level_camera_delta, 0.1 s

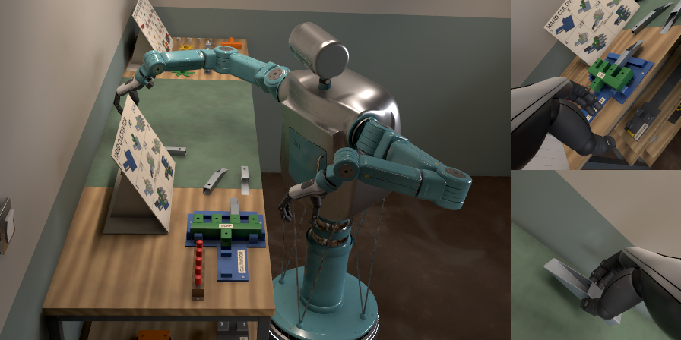R -428 1038 2166, 0 100 0, -100 0 7, 20, tips 16 29 124, 24 64 125, 6 63 125. L 171 995 1449, 0 100 0, 98 0 -19, 47, tips 15 -15 124, 24 -78 125, 7 -78 125. Base. Camera 1137, 2 50 86, 100 -5 0

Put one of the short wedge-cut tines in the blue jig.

R512498547500489500485t501516495i499492498m500491497 L500500500500500500501t500500500i500500500m500500500 B500500500
